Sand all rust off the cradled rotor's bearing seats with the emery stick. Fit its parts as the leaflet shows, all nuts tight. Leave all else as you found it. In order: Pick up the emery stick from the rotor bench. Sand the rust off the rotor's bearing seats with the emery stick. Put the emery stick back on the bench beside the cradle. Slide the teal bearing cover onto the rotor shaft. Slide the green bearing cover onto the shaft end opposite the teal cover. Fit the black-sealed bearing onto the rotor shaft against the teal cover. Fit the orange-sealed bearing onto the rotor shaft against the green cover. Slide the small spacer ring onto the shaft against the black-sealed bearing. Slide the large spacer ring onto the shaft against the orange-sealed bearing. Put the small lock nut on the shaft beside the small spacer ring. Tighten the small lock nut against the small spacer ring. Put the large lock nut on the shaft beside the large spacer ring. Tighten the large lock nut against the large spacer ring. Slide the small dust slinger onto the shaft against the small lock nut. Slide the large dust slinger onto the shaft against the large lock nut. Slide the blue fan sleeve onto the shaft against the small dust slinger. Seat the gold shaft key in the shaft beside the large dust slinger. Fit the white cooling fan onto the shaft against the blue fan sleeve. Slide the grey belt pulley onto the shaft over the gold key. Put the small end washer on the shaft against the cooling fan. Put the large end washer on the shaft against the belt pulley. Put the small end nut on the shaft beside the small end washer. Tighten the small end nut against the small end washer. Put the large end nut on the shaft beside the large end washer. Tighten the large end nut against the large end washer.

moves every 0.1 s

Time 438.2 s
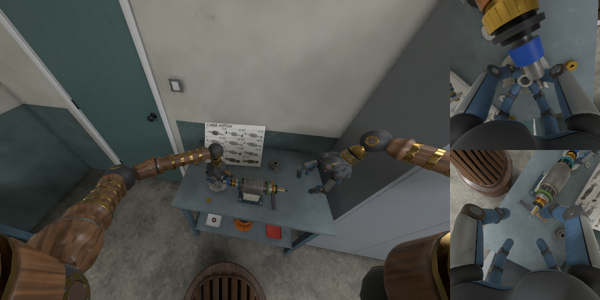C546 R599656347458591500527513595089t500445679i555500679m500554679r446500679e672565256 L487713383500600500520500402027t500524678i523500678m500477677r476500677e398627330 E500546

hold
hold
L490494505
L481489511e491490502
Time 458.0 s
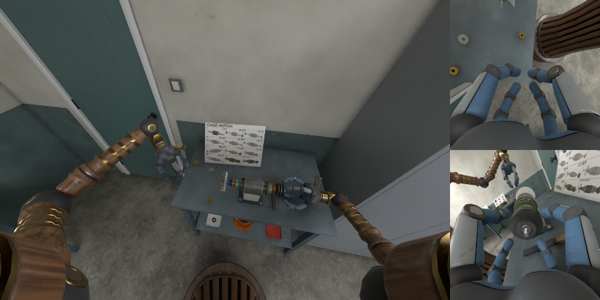C546 R588699357401500516503597523089t500446678i555500679m500555679r446500679e638651255 L438674369533591474560459431026t500520679i524500679m500474679r476500679e358623298 E500546

R528495494500500496500t500508500i492500500m500492500r509500500e512487503 L509504503t500495499i493500499m500511499r507500499
R518489496500499493500t500511500i488500500m500488500r512500500 Li495500500m500505500r506500500
R507482498499497489500t500511500i488500500m500488500r512500500 Lt500499500i499500500r501500500
R501477500499496485500t500511500i488500500m500488500r512500500 L499499499t500497499i493500497m500505498r507500497
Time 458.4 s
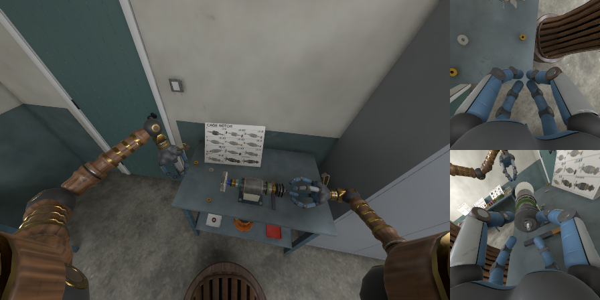C546 R594694357402512513515596523064t500458678i543500679m500543679r459500679e645644254 L439675370532591473561459432017t500517678i518500679m500481679r482500679e360623301 E500546

R498475502499496483500r507500500 Lt500499501i498500500m500502501r501500500
R497475502499496483500t500505498i491500497m500491497r509500497 Lt500498499i495500498m500504498r505500498
R497475500499496484500t500501500i498500500m500498500r502500500e524464501 Lt500495497i491500496m500509496r509500496
R497475498500497484500t500501500i497500499m500497499r503500499e524461501 Lt500501501i502500501m500500501r499500501
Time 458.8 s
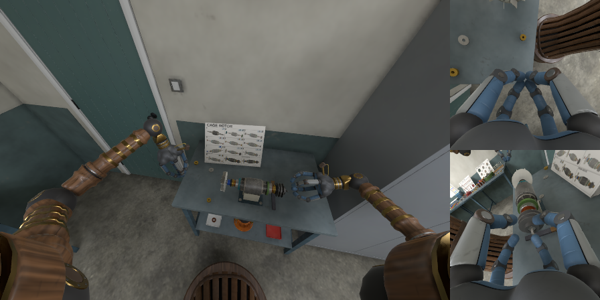C546 R594685357407537507538590523051t500464678i535500678m500535678r466500678e656630252 L439675370532591473561459432007t500514677i511500676m500487676r489500676e360623301 E500546

R499475497501497484500t500508497i487500495m500487495r512500495 Lt500502502m500497502
R502474496501496484500t500500501i499500501m500500501r500500501
R504474494501496483500t500500501i499500500m500499500r501500500 Lt500501500
R505475492501497483500t500507498i491500497m500491497r509500497
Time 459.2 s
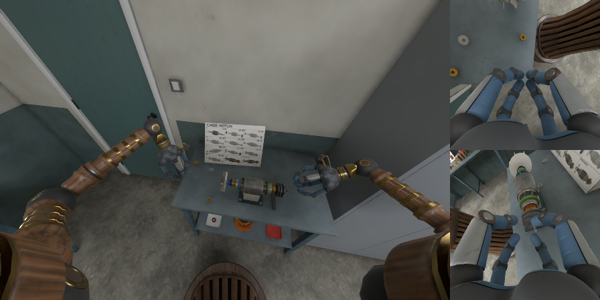C546 R595675355420559503558577527044t500467678i531500677m500531677r470500677e665612252 L439674370532591473561459432013t500517679i517500679m500483679r484500679e360623301 E500546

R505475491501497484500t500499500i501500501m500501501r499500501
R504475491501496484500t500505498i493500498m500493498r507500498e513454505
R503475491501497484500t500496502i507500503m500508503r492500503e511452507
R502475491501497484500t500498502
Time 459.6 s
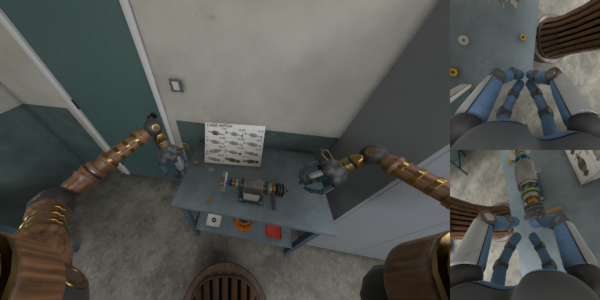C546 R598665352437577501574560531039t500469677i528500677m500528677r473500677e670592252 L439674370532591473561459432014t500517679i517500679m500483679r484500679e360623301 E500546

R501475489500497483500r493500503
R500476489500498484500
R499481491500498487500m500501501
R499486494500498491500
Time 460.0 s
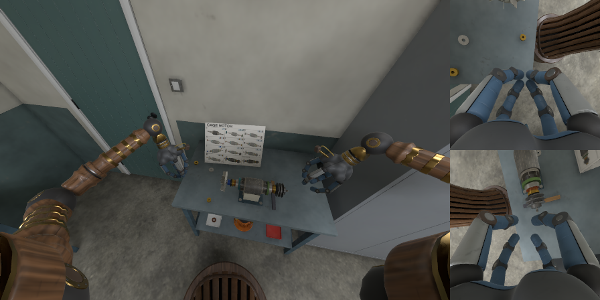C546 R599657348455589500584542534046t500467679i532500678m500533679r467500679e672573254 L439674370532591473561459432014t500517679i517500679m500483679r484500679e360623301 E500546

R500492497500499495500
R500497498
hold
hold
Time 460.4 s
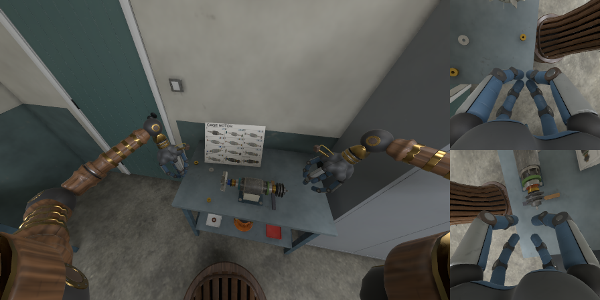C546 R599656347458591500585540534046t500467679i532500678m500533679r467500679e672569255 L439674370532591473561459432014t500517679i517500679m500483679r484500679e360623301 E500546

hold
hold
R498499499 L497500499
hold
hold
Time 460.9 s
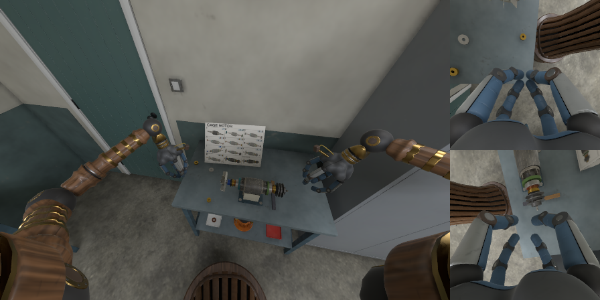C546 R599656347458591500585540534046t500467679i532500678m500533679r467500679e672569255 L439674370532591474561459432014t500517679i517500679m500483679r484500679e360623301 E500546

hold
B502500495
B510500481
B520499463
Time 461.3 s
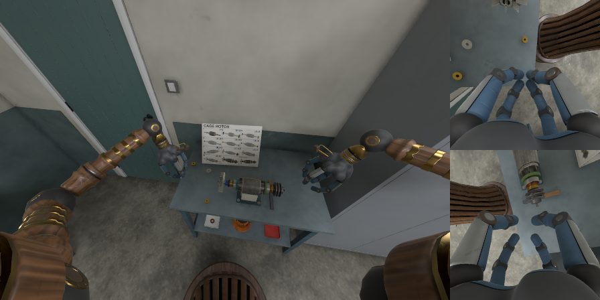C546 R599655348458591500585540535046t500467679i532500678m500533679r467500679e672569258 L439674371533591474561459432014t500517679i517500679m500483679r484500679e359623299 E500546

B527498452
B528498451
B523499460
B513500477
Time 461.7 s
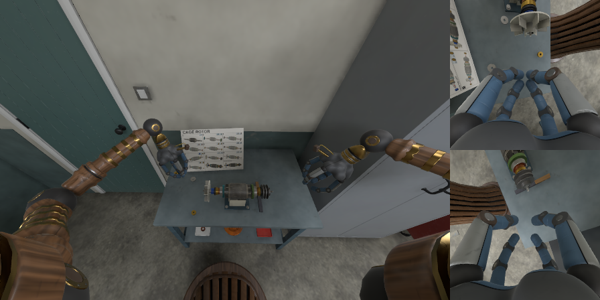C546 R599657347457590499585540534046t500467679i532500678m500533679r467500679e671569253 L439675369532591473561458432014t500517679i517500679m500483679r484500679e359622297 E500546

hold
R496496493
hold
hold
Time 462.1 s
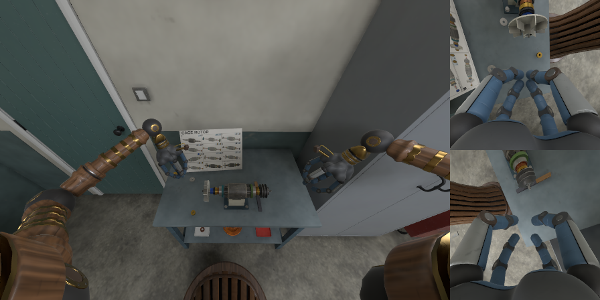C546 R599655347458591500585540535046t500467679i532500678m500533679r467500679e673569255 L439674370532591474561459432014t500517679i517500679m500483679r484500679e360623302 E500546

hold
hold
hold
hold
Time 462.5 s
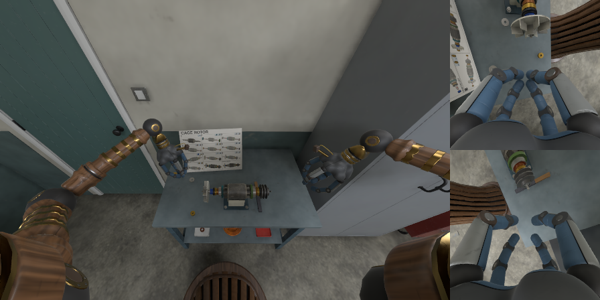C546 R599656347457590500585540534046t500467679i532500678m500533679r467500679e672569254 L439675370532591473561459432014t500517679i517500679m500483679r484500679e360623300 E500546

hold
L501500499
L510506504497499502500
L520513509494497504500
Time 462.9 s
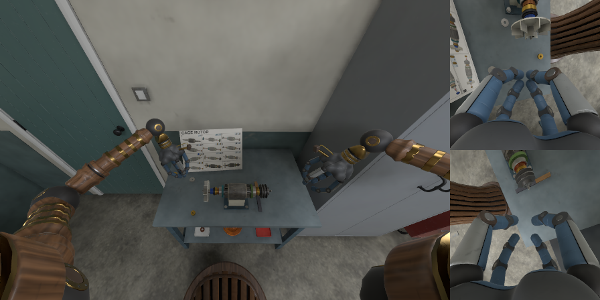C546 R599656348458591500585540535046t500467679i532500678m500533679r467500679e673569256 L442676372531591471562458434014t500517679i517500679m500483679r484500679e362623304 E500546

L532520513492495506500
L539524515491494508500
L542527515491494509500e544498541
L541529514492494510500e547497538
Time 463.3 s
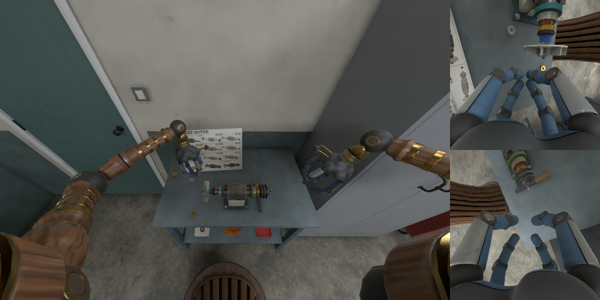C546 R599656347458591500585540534046t500467679i532500678m500533679r467500679e672569255 L458687378523589460572457446014t500517679i517500679m500483679r484500679e377623319 E500546

L541530513493494511500e552498536
L541529511493494512500e557498533
L540528506493495513500e562498531
L540526501492496513500e565493529
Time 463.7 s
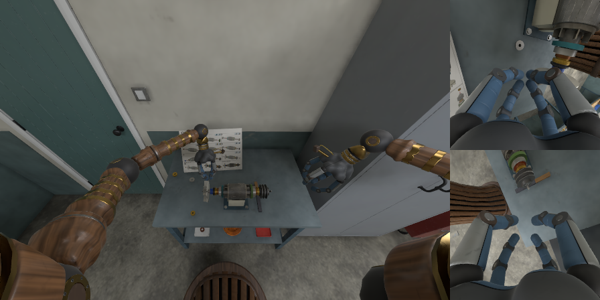C546 R599656347458591500585540534046t500467679i532500678m500533679r467500679e672569255 L476700381510586449584465458014t500517679i517500679m500483679r484500679e402622334 E500546

L537525495491497512500e565490525
L532524491492498512500e564495517
L521520490495499508500
L509514491499499503500
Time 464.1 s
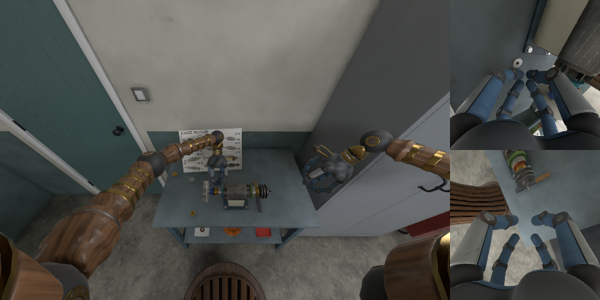C546 R598656347457590500585540534046t500467679i532500678m500533679r467500679e671569254 L487710378500580440589473464014t500517679i517500679m500483679r484500679e425620341 E500546

L500506494
L498501496501500500500
hold
hold
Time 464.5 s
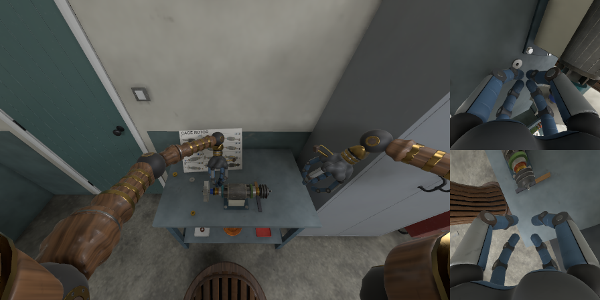C546 R599656347458591500585540535046t500467679i532500678m500533679r467500679e672569255 L487711377500580440589473464014t500517679i517500679m500483679r484500679e426622341 E500546

hold
hold
hold
hold
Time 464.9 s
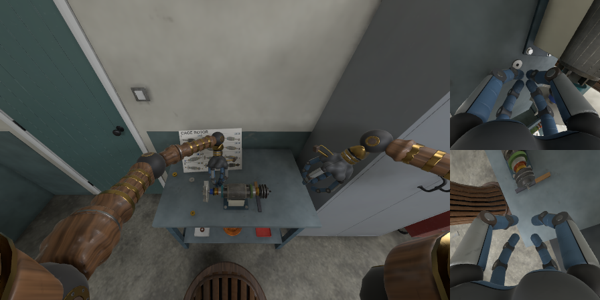C546 R598656347457590500585540534046t500467679i532500678m500533679r467500679e672569255 L487711377500580440589473464014t500517679i517500679m500483679r484500679e426622341 E500546

L498508494
L498517489500500501500
L498520486
L498517487
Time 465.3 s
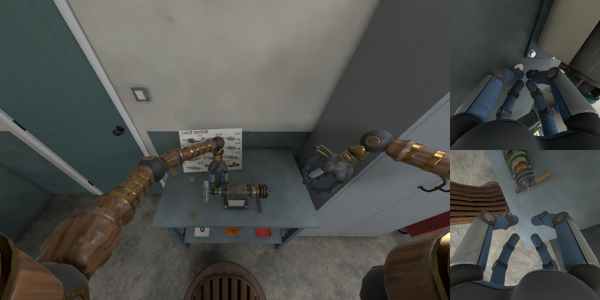C546 R599656347457591500585540535046t500467679i532500678m500533679r467500679e672569255 L487718373499580440590474464014t500517679i517500679m500483679r484500679e426625339 E500546

L498512489
L498506494
L499502503
L499501509
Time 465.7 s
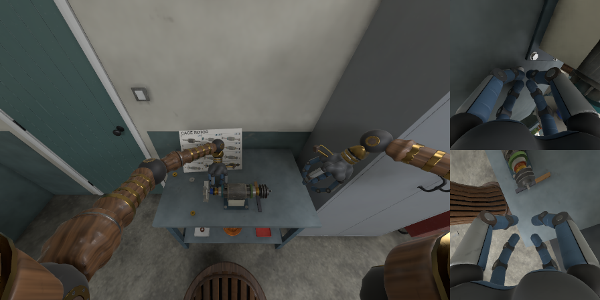C546 R599656347458591500585540535046t500467679i532500678m500533679r467500679e672569255 L487721372499580440590474464014t500517679i515501678m500483679r484500679e426627338 E500546

L499500512
L499500513i503499501
L499499513i504498502
L499499512i505498502
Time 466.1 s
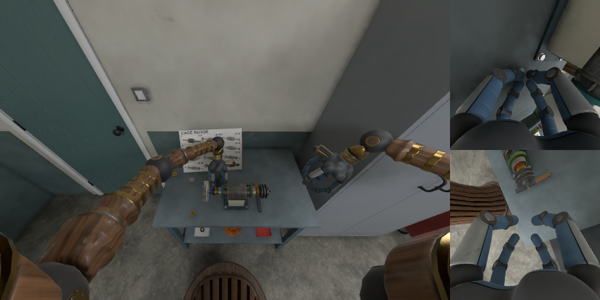C546 R598656347457591500585540535046t500467679i532500678m500533679r467500679e672569255 L487721379499580440590474464014t500517679i514500678m500483679r484500679e433625340 E500546

L499499512
L499500512i505499502
L499500512i506499503
L499499511
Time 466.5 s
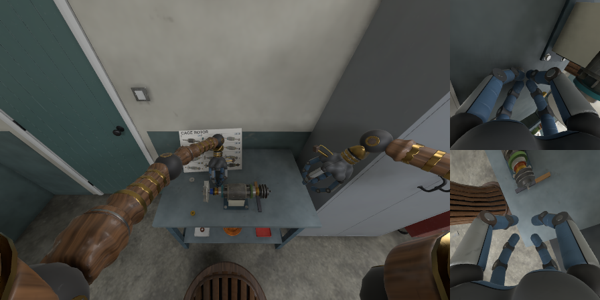C546 R598656347458591500585540535046t500467679i532500678m500533679r467500679e672569255 L487721384499580440590474464014t500517679i514500677m500483679r484500679e442623341 E500546

L499498506
L499496501i507499503
L498492498i507499503
L498490498502500500500t500503500i508499503m500497500r496500500
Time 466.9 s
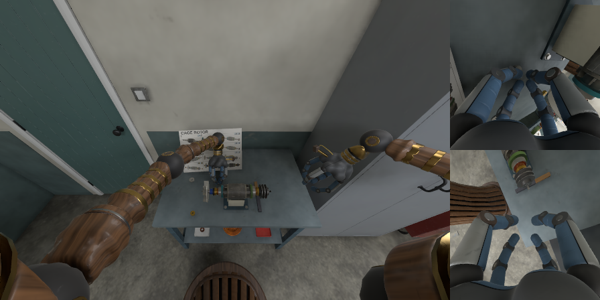C546 R598656347457591500585540535046t500467679i532500678m500533679r467500679e671569255 L486719386499580441590474464014t500517679i521499680m500483679r484500679e444622342 E500546

L499492498506500500500t500508500i508500500m500492500r491500500e474495503
L500495498510500499500t500512500i509501498m500487500r487500500
L500496498513501499500i506501498
L501496498515501499500
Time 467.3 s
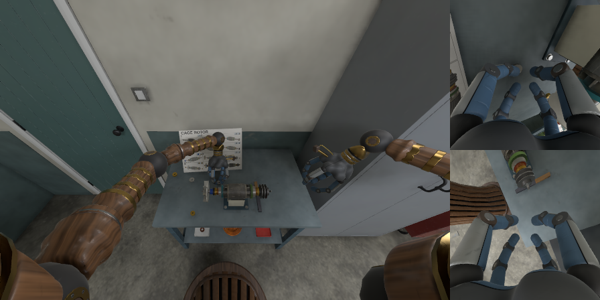C546 R598656347457590500585540535046t500467679i532500678m500533679r467500679e672569254 L487717387498589455589481459037t500529679i529500679m500472679r472500679e428620342 E500546

L501496499516501498500
L501496499516501498500
L501496499517501498500e470498494
L501497498517501498500e472497494
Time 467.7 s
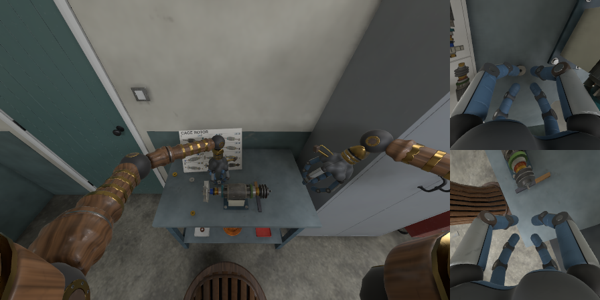C546 R599656347457590500585540534046t500467679i532500678m500533679r467500679e672569255 L488717387499597475588489454040t500529679i530500679m500470679r471500679e412620339 E500546

L500497498516501499500
L501497498516502499500
L501497499513501499500
L500499499507500499500
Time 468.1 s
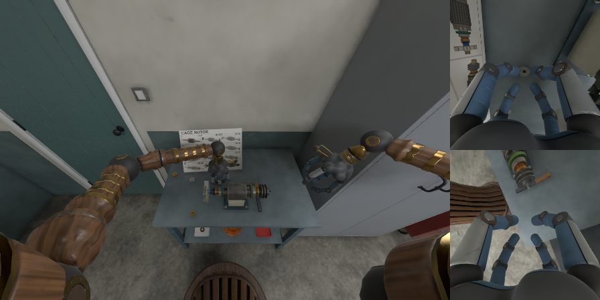C546 R599656347457590500585540535046t500467679i532500678m500533679r467500679e672569255 L489715388500600498587499451040t500529679i530500679m500470679r470500679e402620336 E500546

hold
hold
hold
hold
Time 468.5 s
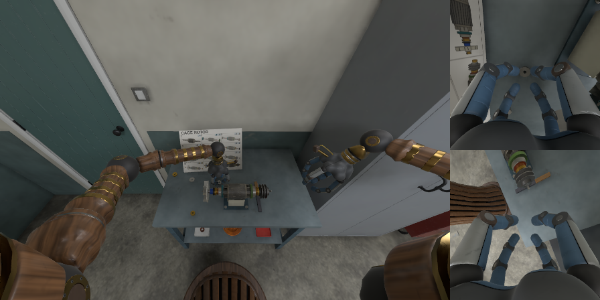C546 R599656347457590500585540535046t500467679i532500678m500533679r467500679e672569255 L489716388500600500587500451040t500529679i530500679m500470679r470500679e402620335 E500546

L499512498
L498523499e509509499
L499520499
L499508500
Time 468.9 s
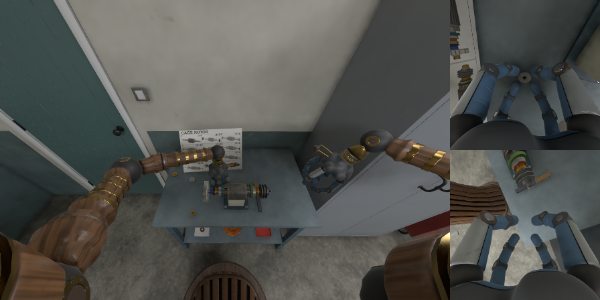C546 R599656347458591500585540534046t500467679i532500678m500533679r467500679e672569255 L489723388500600500587500451040t500529679i530500679m500470679r470500679e404623335 E500546

L499502499
hold
Lt500498500i498500500m500502500r502500500
Lt500492500i492500500m500508500r508500500
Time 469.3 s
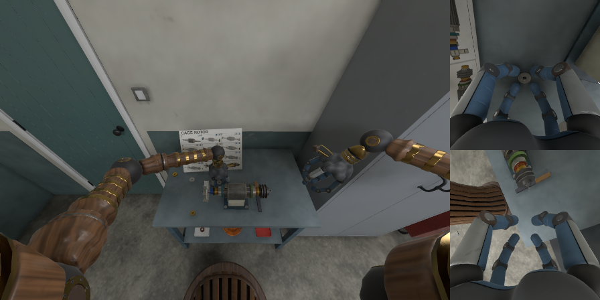C546 R599656347457591500585540535046t500467679i532500678m500533679r467500679e672569255 L489723389500600500587500451038t500528679i529500679m500471679r472500679e404623335 E500546

Lt500496499i495500498m500505498r505500498
Lt500489495i483500492m500517492r517500492
Lt500482489i473500484m500527484r527500484
Lt500481489i473500484m500527484r527500484
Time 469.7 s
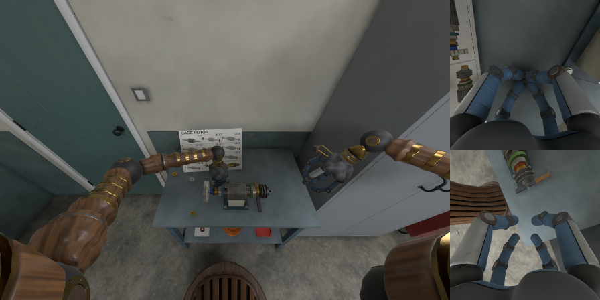C546 R599656347457590500585540535046t500467679i532500678m500533679r467500679e672569255 L489723388500600500587500451013t500516674i518501675m499483674r482502675e404623334 E500546

Lt500488493m501521487
hold
Lm501521486
L499498499
L499496499
L499492499
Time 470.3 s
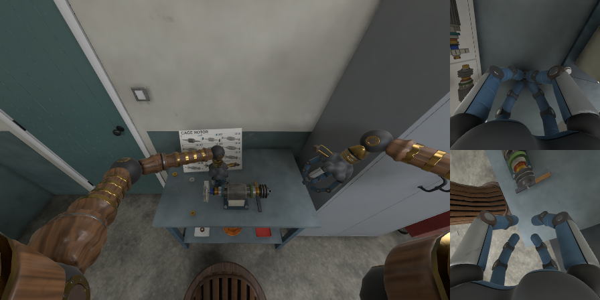C546 R599656347457591500585540534046t500467679i532500678m500533679r467500679e672569255 L489723388500600500587500451012t500516674i518501675m499484675r483502675e403623334 E500546

L499489499
L499485499
L499484499
L499490500
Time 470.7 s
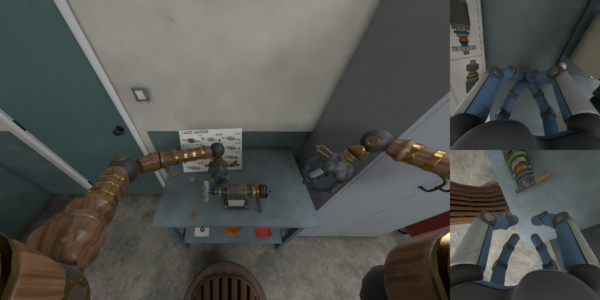C546 R599656347457591500585540535046t500467679i532500678m500533679r467500679e672569255 L489717388500600500587500451012t500516674i518501675m499484675r483502675e402621335 E500546

hold
hold
hold
L499499498
L499494499500500499500
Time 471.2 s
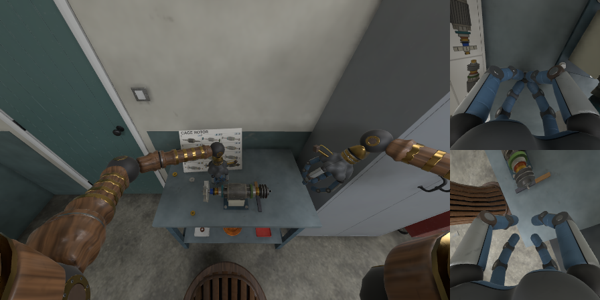C546 R599656347457591500585540535046t500467679i532500678m500533679r467500679e672569255 L489716388500600500587500451012t500516674i518501675m499484675r483502675e402621335 E500546

L498486501500500496500e494494501
L497480504500500492500
L496479508499500486500
L496481509499500482500
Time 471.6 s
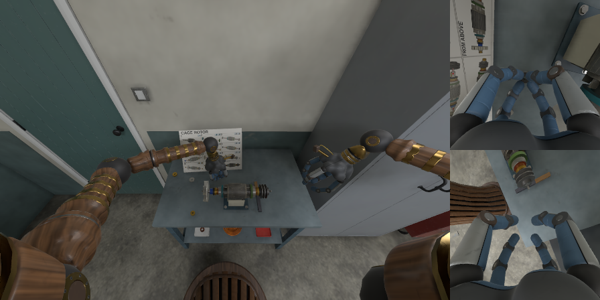C546 R599656347457590500585540535046t500467679i532500678m500533679r467500679e672569255 L488708391516599500586486451012t500516674i518501675m499484675r483502675e395620332 E500546

L494484509500500481500
L492487507500500481500e477514478
L489488503499499481500e477515475
L484490499500499482500
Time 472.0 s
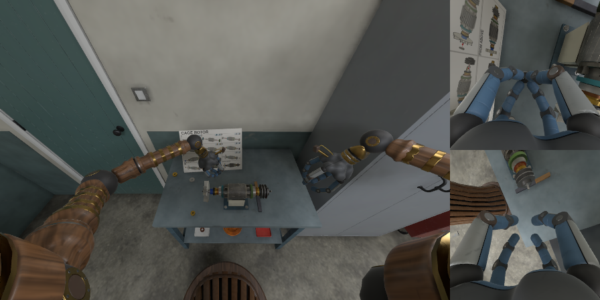C546 R599656347457590500585540535046t500467679i532500678m500533679r467500679e672569255 L486703393542591499579463452012t500516674i518501675m499484675r483502675e384626322 E500546

L480491494500500482500
L476491490500500481500
L474492488500500481500
L472494486499500481500
